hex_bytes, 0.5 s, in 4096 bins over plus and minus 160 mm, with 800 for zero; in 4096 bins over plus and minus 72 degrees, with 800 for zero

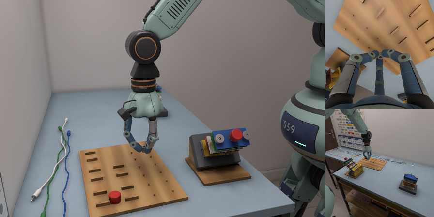R -44 323 664, 1 100 -1, -55 1 83, 9, tips 0 -11 147, 12 7 146, -12 6 147. Base. Camera 405, 0 32 95, 100 0 0

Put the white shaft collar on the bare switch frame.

418DC36848007FA98BFFF800800800800800800800800800800800800
